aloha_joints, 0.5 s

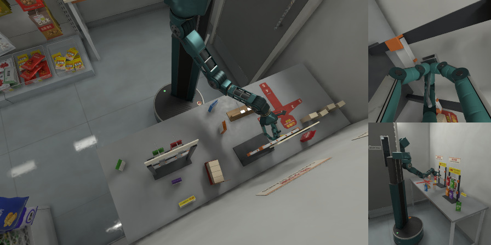R joints -69 49 60 17 -65 55, 366 679 202, 62 66 -42, 75 -35 56, 0, tips 0 -8 152, 7 4 152, -7 4 152. Torso joints 670. Base. Camera 846 229 1226, -35 -6 -94, -34 94 7
[-1.200, 0.850, 1.054, 0.300, -1.133, 0.957, 0.00, 0.000, -0.008, 0.152, 0.007, 0.004, 0.152, -0.007, 0.004, 0.152, 0.670, 0.000, 0.000, 0.000]

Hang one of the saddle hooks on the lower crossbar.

[-1.203, 0.853, 1.010, 0.291, -1.107, 0.972, 0.00, 0.000, 0.003, 0.147, -0.006, -0.003, 0.144, 0.005, -0.004, 0.145, 0.670, 0.000, 0.000, 0.001]
